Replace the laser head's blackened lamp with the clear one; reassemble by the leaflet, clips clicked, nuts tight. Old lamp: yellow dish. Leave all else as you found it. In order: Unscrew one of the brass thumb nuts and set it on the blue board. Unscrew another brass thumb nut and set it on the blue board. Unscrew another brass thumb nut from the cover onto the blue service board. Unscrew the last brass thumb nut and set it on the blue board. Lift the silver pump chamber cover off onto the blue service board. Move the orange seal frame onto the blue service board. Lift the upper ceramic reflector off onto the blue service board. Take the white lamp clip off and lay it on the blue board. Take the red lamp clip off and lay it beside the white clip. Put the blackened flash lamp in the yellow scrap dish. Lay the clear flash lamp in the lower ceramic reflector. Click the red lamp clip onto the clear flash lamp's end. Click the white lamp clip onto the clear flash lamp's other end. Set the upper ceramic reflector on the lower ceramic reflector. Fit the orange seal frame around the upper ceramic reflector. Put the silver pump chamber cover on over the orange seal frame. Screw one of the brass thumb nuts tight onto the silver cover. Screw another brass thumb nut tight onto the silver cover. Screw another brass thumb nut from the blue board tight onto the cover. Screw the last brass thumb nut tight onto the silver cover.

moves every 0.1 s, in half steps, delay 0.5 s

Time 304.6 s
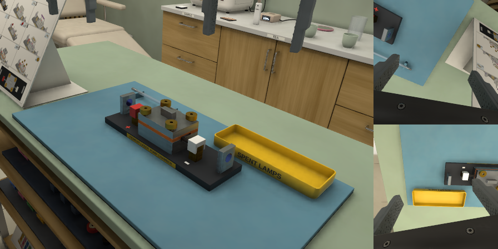C528 R522528360500600500413500549110e508452299 L434544453500600500413500549110e380472418

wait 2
R503498496
R508496489502502500500
R515494482504506501500
R522492475508508501500
R527492468508510499500
R533492461510510500500e505506444
R534494455512512502500e504508438
R537494449514512504500
R535500445515514505500
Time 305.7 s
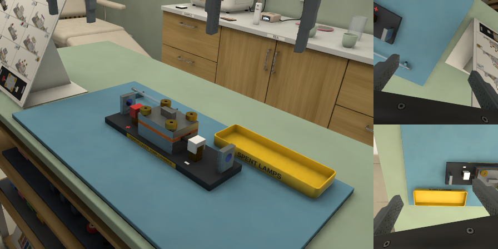C528 R523528359500600501414499550110e508452297 L434544453500600500413500549110e380472418

R538506443515514505500e513536417
R534514441517514507500e512542415
R532522442519512507500e510548414
R525532445521512509500e514564413
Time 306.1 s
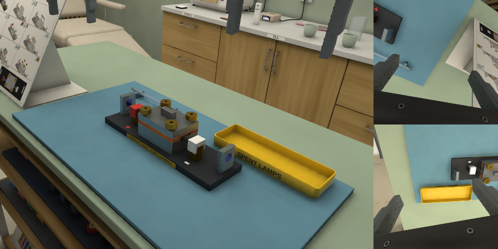C528 R530526352499600508417495556110e510454286 L435544453500600500413500549110e380472418

R519540455522510512500e515576419
R514550464522508514500e518588428
R508558477524506516500e520598438
R497564493523502518500e522608449
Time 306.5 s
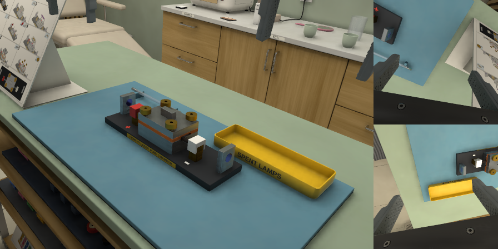C528 R537528340496598521424484563110e513463266 L435544453500600500413500549110e380472418

R486568514525498518500e522612463
R472572534525494518500e525622482
R459574552525492522500e526622502
R440578569519492531500e532624525
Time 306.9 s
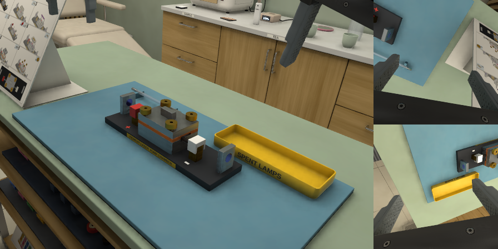C528 R541534332491594534429470564110e515475255 L434544452500600500413500549110e380472418

R417580586513492545500e532624550
R397578599506492552500e533618572
R396564615502490549500e531604596
R417542628507488534500e527584610
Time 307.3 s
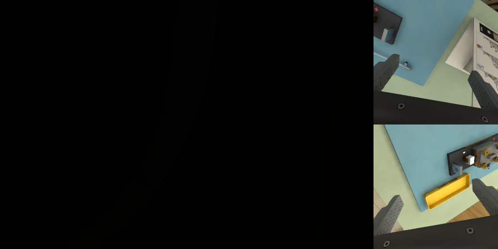C528 R539547333479585549434451557110e520497247 L435544452500600500413500549110e380472418

R440520644514486516500e522566625
R455506655518484501500e517542634
R454496659517482493500e511520644
R441492653511482492500e506498649
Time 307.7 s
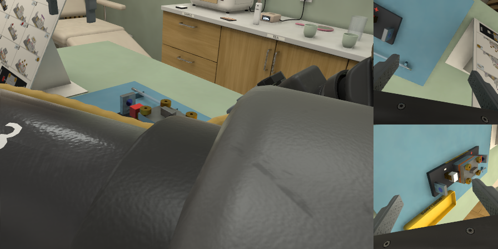C528 R524563349455571555448430548110e526521255 L435544452500600500413500549110e380472418

R421496637499482494500e497480647
R408504617487482494500e490462650
R405508596477484492500e481448645
R414508579472486487500e470434637
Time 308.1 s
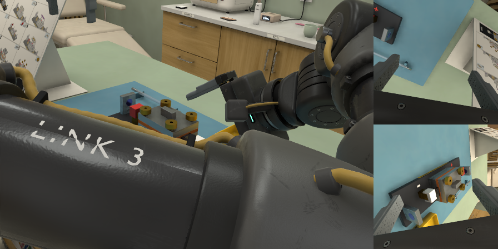C528 R510569375440559554455419538110e530535279 L435544453500600500413500549110e380472418

R428504567473490481500e464422624
R498502500500500500500
hold
hold
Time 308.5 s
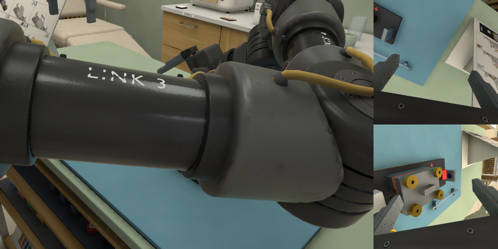C528 R496568402436561546447421531110e530532309 L435544453500600500413500549110e380472418

hold
hold
R500492500502500500460
R500484500500500500460
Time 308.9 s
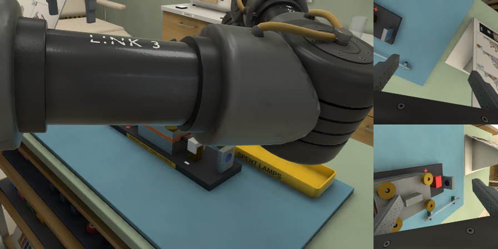C528 R490569408436566539444425534110e528527319 L435544452500600500413500549110e380472418

R500474500498500498460
R498468502495502493460
R500474502488504484460e499456520
R503482507480506474460e492434537
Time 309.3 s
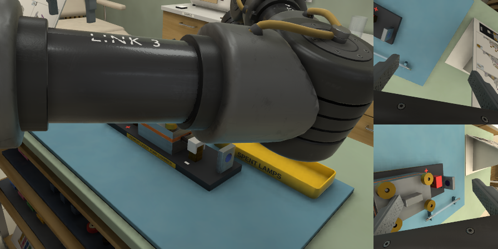C528 R490569408436566539444425535110e528527319 L434544453500600500413500549110e380472418

R504492513476506470471e484424550
R505498521475508468500e474426563
R503504529475508468500e464424571
R505510531475508466500e455430578
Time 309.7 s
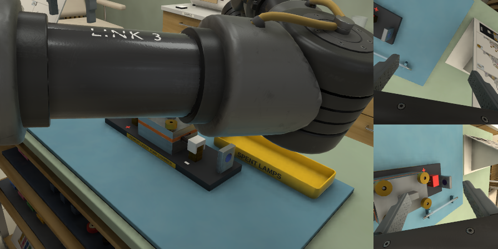C528 R490564408438569539442427537069e528523321 L435544453500600500413500549110e380472418

R507514534475508466500e447434581
R505516531477508468500e438440583
R505516529475508468500e430444582
R506516523477506468500e424452583
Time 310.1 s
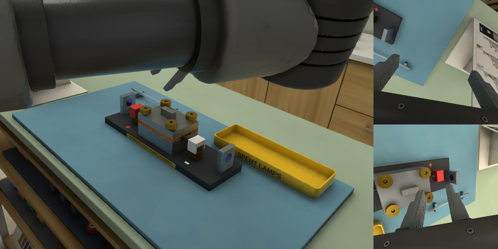C528 R490563411455584529431447549032e523508332 L434544453500600500413500549110e380473418

R505516517475506466500e419458578
R507516509477506468500e422466566
R503508505485506477500
hold
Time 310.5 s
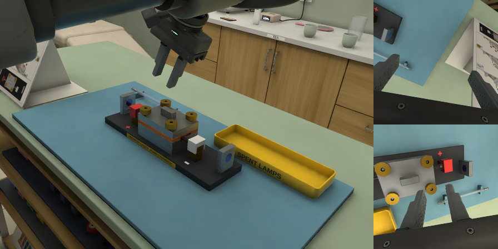C528 R491565417474595518426468559032e515499344 L434544453500600500413500549110e380472418

hold
hold
hold
R498508500500510500500e500498500
